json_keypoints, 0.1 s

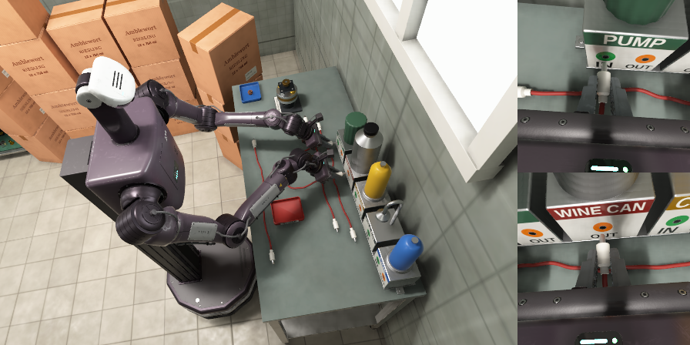R 682 43 55, 68 1 -73, 1 -100 0, 16. L 684 199 56, 69 -2 -73, -2 -100 0, 16. Base. Camera 429 -625 1198, -4 54 -84, 98 -13 -13
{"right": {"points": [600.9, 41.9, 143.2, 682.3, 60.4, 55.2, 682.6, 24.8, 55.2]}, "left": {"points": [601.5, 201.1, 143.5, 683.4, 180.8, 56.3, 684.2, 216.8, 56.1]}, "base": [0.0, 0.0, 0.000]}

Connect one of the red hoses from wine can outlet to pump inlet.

{"right": {"points": [601.2, 41.1, 144.1, 682.7, 51.8, 56.1, 682.8, 31.7, 56.1]}, "left": {"points": [600.8, 199.0, 143.3, 682.8, 186.5, 56.0, 683.3, 206.9, 55.9]}}
